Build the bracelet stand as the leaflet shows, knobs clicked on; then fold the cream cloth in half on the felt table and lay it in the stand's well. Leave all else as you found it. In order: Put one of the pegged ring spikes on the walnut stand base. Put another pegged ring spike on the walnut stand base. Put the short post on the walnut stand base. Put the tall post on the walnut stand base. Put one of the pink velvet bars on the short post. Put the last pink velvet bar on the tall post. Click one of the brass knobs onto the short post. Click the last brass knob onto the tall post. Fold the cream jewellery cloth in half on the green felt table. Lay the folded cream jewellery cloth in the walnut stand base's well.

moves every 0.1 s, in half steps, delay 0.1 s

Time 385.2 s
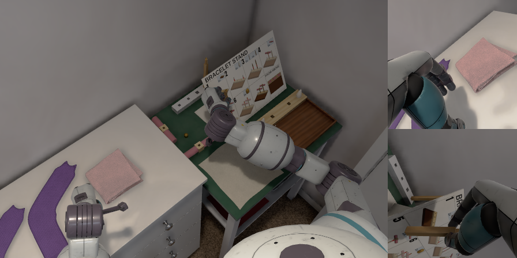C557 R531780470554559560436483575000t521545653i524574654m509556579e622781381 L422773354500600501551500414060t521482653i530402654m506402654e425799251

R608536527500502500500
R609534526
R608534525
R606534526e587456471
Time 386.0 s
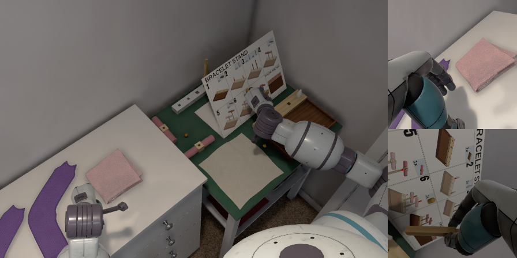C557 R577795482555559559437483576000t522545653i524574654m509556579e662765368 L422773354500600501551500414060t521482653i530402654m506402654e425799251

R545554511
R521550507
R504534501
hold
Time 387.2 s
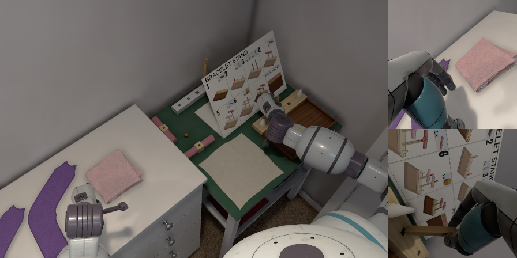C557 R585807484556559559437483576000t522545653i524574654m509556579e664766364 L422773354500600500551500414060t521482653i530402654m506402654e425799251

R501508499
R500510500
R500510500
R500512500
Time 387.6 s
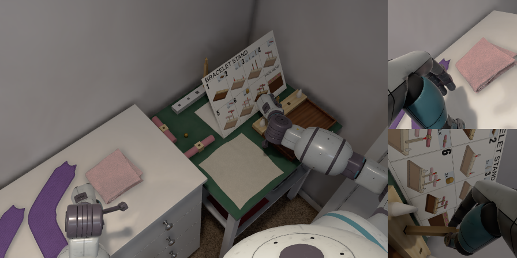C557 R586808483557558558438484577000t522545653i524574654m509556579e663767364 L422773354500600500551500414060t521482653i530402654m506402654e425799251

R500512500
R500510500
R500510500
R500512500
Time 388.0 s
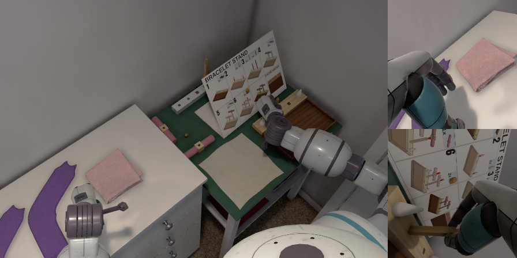C557 R585811483557558558438484577000t522545653i524574654m509556579e662769363 L422773354500600500551500414060t521482653i530402654m506402654e425799251

R500512500
R500512500
R500510500
R500510500
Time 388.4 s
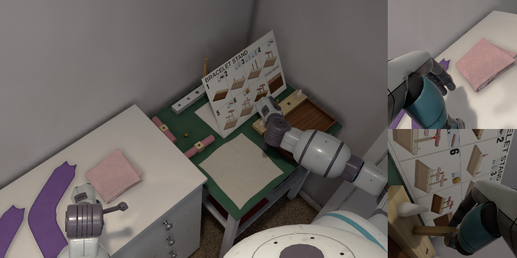C557 R586813483557558558438484577000t522545653i524574654m509556579e662770363 L422773354500600500551500414060t521482653i530402654m506402654e425799251

hold
R500502500
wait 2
Rt501505499i500495499
Rt500499500i500499500
Ri500501500
hold
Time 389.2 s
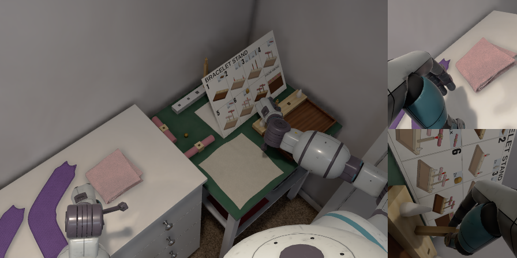C557 R586814483557558558438484577001t521544653i524575655m509556579e661770363 L422773354500600500551500414060t521482653i530402654m506402654e425799251

Rt501500500i500501500
Rt500499500i500501500
Rt500494500i499505500m500500501
Rt500488500i499509500m500499506
Rt500491500i499507500m500500507
Ri499503500m500500507
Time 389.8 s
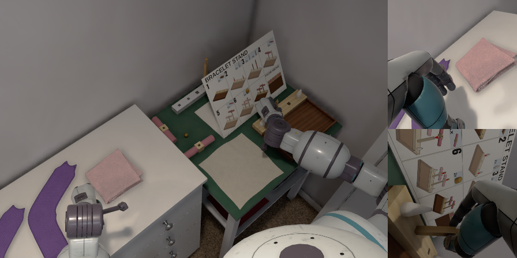C557 R586814483557558558438484577010t521538653i523581655m509555580e661770363 L422773354500600500551500414060t521482653i530402654m506402654e425799251

Ri500499500m500500507
Ri500499500m500499506
R500486500
R500460500m499500503e511476511
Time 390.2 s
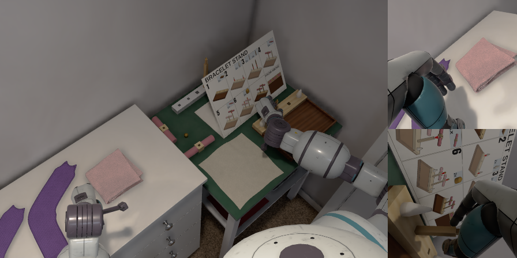C557 R586814483557558558438484577016t521533653i523584655m509554590e661770363 L422773354500600500551500414060t521482653i530402654m506402654e425799251

R499426501
R496400501
R480396509494500506500
R461404523486498517500
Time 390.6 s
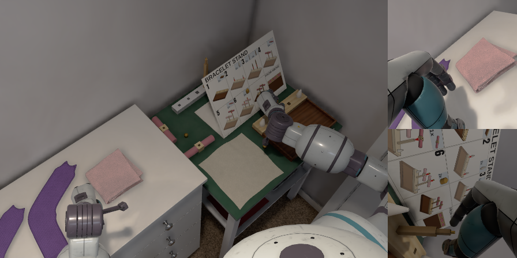C557 R585801484557558558438484577016t521533653i523584655m508554593e664764366 L422773354500600500551500414060t521482653i530402654m506402654e425799251

R441420534478498526500
R427424543475498531500
R421426546473498533500
R418428546475496534500e428494564
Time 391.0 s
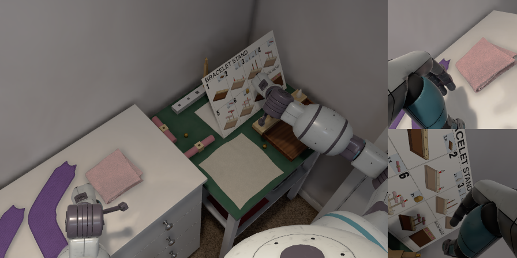C557 R572782490544575549440485578016t521533653i523584655m508554593e653762378 L422773354500600500551500414060t521482653i530402654m506402654e425799251

R423432544475496534500e424492563
R425440547475496534500
R425446550475496534500
R420450556476496533500
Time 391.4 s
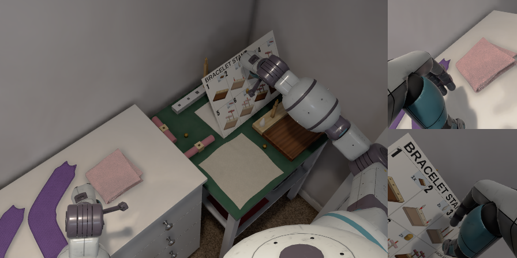C557 R555770499524591534441486580016t521533653i523584655m508554593e636761390 L422773354500600500551500414060t521482653i530402654m506402654e425799251

R414456562476496533500
R410466566476496533500
R416478566476496533500
R423488564476496533500
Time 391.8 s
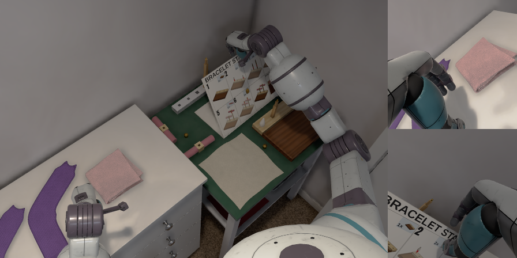C557 R536762510503599517442488581016t521533653i523584655m508554593e614756401 L422773354500600500551500414060t521482653i530402654m506402654e425799251

R428508561480498526500
R427532563489500517500
R433556557
R447570546
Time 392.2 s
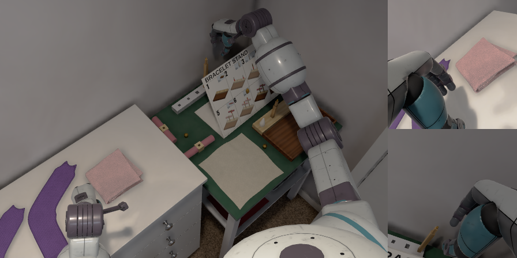C557 R520765522487599503443490581016t521533653i523584655m508554593e594750407 L422773354500600500551500414060t521482653i530402654m506402654e425799251

R466568531
R486560517
R499538507503500500500
R504522501
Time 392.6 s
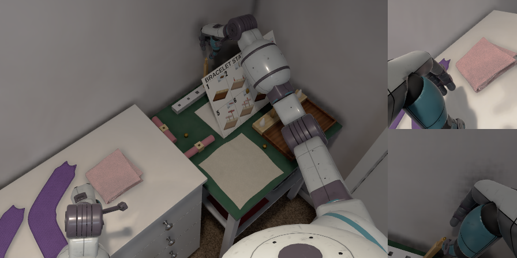C557 R513777527487599504443489581016t521533653i523584655m508554593e588751407 L422773354500600500551500414060t521482653i530402654m506402654e425799251

hold
hold
hold
hold
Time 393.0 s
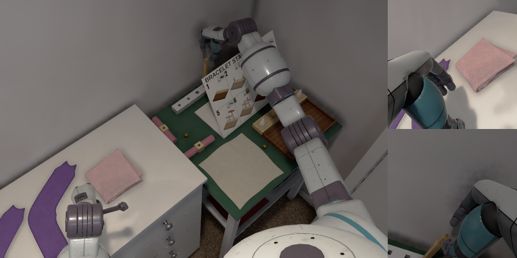C557 R514778527486599504443489581016t521533653i523584655m508554593e588752407 L422773354500600500551500414060t521482653i530402654m506402654e425799251

hold
Re490508496
Re476514493
Re467520490
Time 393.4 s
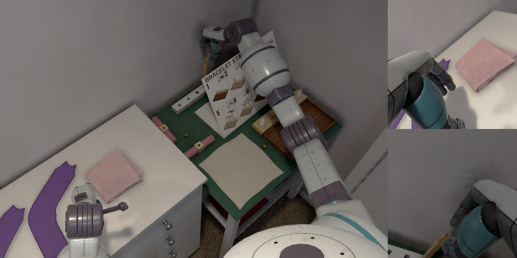C557 R514778527486599504443489581016t521533653i523584655m508554593e586753406 L422773354500600500551500414060t521482653i530402654m506402654e425799251

Re465518490
hold
hold
hold
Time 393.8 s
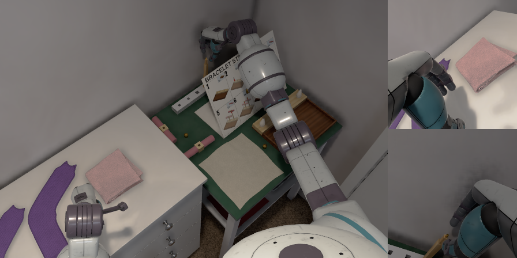C557 R514779527486599504443489581016t521533653i523584655m508554593e582755405 L422773354500600500551500414060t521482653i530402654m506402654e425799251

hold
hold
hold
R497518503t500503500i500498500
R494536506t500502500
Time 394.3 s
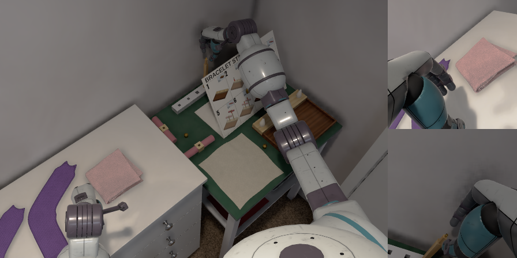C557 R514779527487599504443489581016t521533653i523584655m508554593e582755405 L422773354500600500551500414060t521482653i530402654m506402654e425799251

R493554507t500506499i500494499m500500498
R494556506501500499500t500501500i500498500m501500500
R496554504t500503499i500497499
R499546501t500499501i500501501m500500501
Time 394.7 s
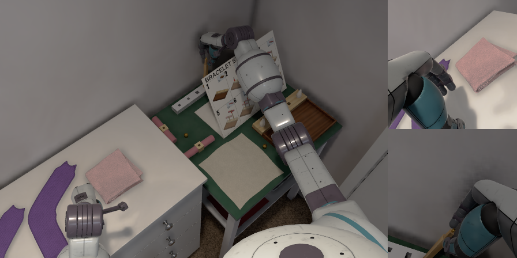C557 R513790529487599504443489581010t521537653i523580654m509554592e579757404 L422773354500600500551500414060t521482653i530402654m506402654e425799251

R500534500
R501526499
Rt500499500
hold
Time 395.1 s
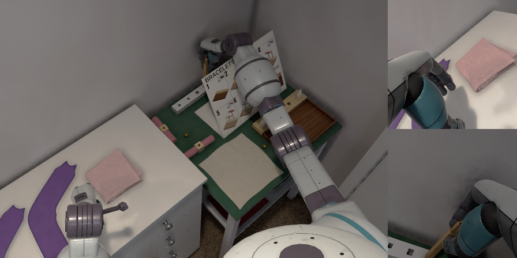C557 R513796529487599505443489581011t521536654i523581655m508554593e579759403 L422773354500600500551500414060t521482653i530402654m506402654e425799251

hold
R500500500
hold
Rt500504500i500495500
Rt500506500i500493500
Ri501493500
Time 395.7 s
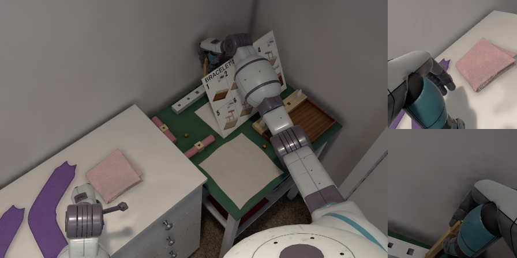C557 R513796529487599505443489581009t521537653i523578655m508554593e579759403 L422773354500600500551500414060t521482653i530402654m506402654e425799251

Rt500505500i501493500
Rt500505500i501493500
Rt500502499i500496499
Rt501506498i501493497m500500498
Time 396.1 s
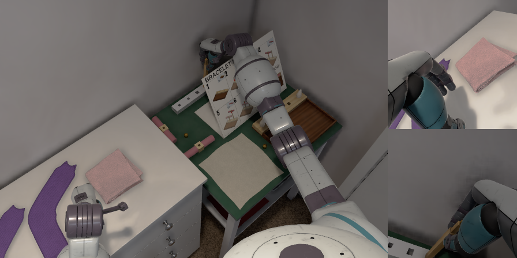C557 R513796529487599505443489581001t521541654i524572656m508554593e579759403 L422773354500600500551500414060t521482653i530402654m506402654e425799251

Rt501511496i502489495m500499496
Rt501513496i502488496
Rm500500496
Rm500500496
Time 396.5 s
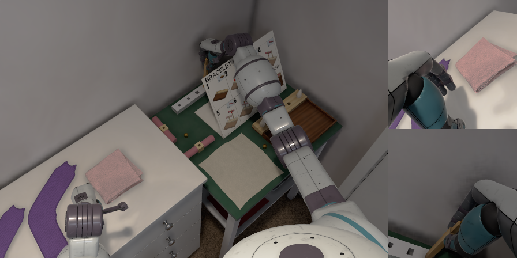C557 R513796529487599505443489581000t521542653i524571655m508554589e579759403 L422773354500600500551500414060t521482653i530402654m506402654e425799251

Rm500500496
Rm500500496
hold
Rm500500496
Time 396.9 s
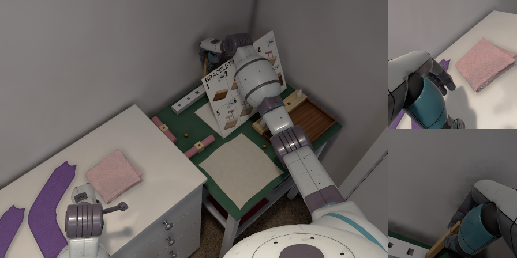C557 R513796529487599505443489581000t521542653i524571655m509554584e579759403 L422773354500600500551500414060t521482653i530402654m506402654e425799251

R500498500
R500482500t502511497i502488496m500501497
R500460500
R494430494
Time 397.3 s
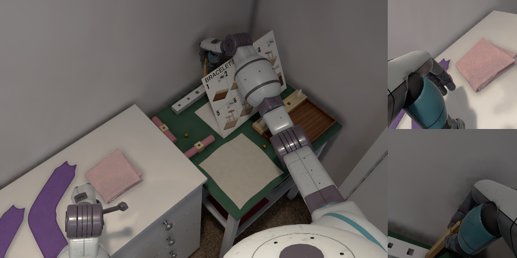C557 R513794529487599505443489581000t521542653i524571655m509555580e579758403 L422773354500600500551500414060t521482653i530402654m506402654e425799251

R486414483m500501499
R463422458
R440442435
R422470420
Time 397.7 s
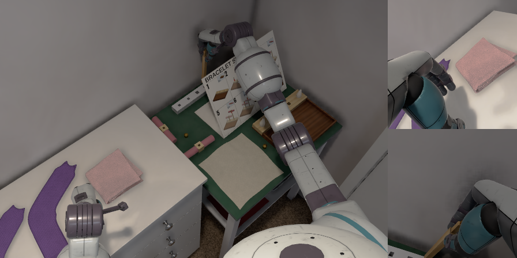C557 R510779525487599505443488581001t521542653i524571655m509556579e580757404 L422773354500600500551500414060t521482653i530402654m506402654e425799251

R417482416
R423492410
R433492403
R455490394
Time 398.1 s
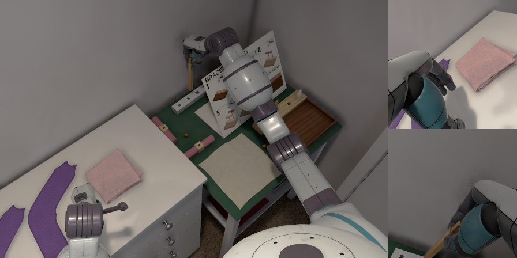C557 R494775508487599506443488581001t521542653i524571655m509556579e577766399 L422773354500600500551500414060t521482653i530402654m506402654e425799251

R478488388
R513486390
R544484395
R570486406497500500500e565546460
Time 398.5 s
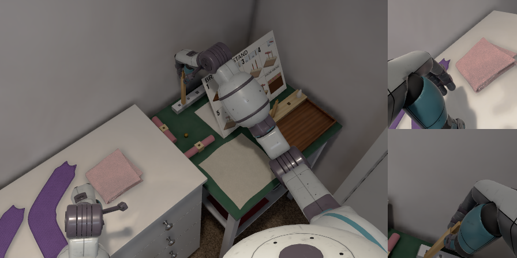C557 R491771484487599506443488581001t521542653i524571655m509556579e585779390 L422773354500600500551500414060t521482653i530402654m506402654e425799251

R583488416
R588488421
R591486424
R591488424497500500500
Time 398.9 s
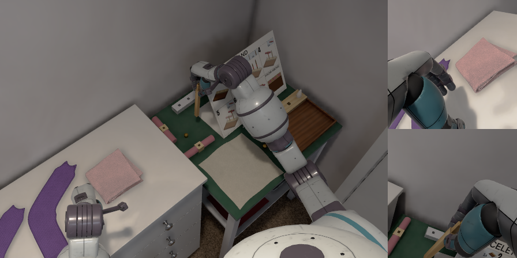C557 R505769469487599506443487581001t521542653i524571655m509556579e596785384 L422773354500600500551500414060t521482653i530402654m506402654e425799251

R594486427
R600488433496502499500
R604488443
R610492457e579508460
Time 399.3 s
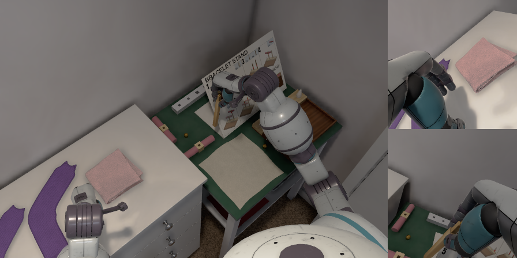C557 R527765453486599506444487582001t521542653i524571655m509556579e617790373 L422773354500600501551500414060t521482653i530402654m506402654e425799251

R617494472e577504458
R620496492
R619496508499500499500
R618500523
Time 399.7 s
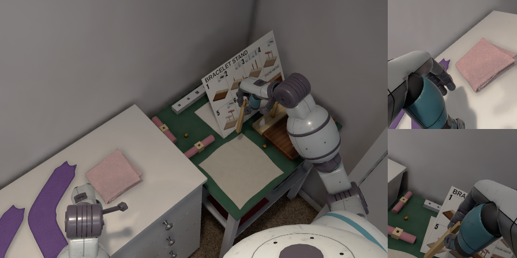C557 R547764448487599506444488582001t521542653i524571655m509556579e629791367 L422773354500600501551500414060t521482653i530402654m506402654e425799251

R616502536
R612502546e542484486
R608506553499502499500
R601512560
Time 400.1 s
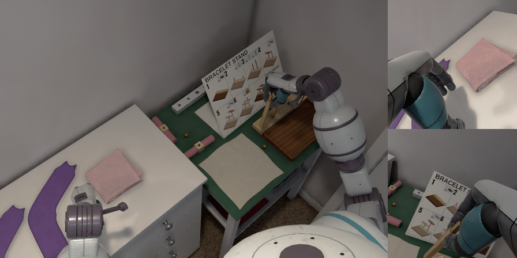C557 R573764456487599505444488582001t521542653i524571655m509556579e642787362 L422773354500600501551500414060t521482653i530402654m506402654e425799251

R598518566
R590524574
R580528581e509480517
R566536590
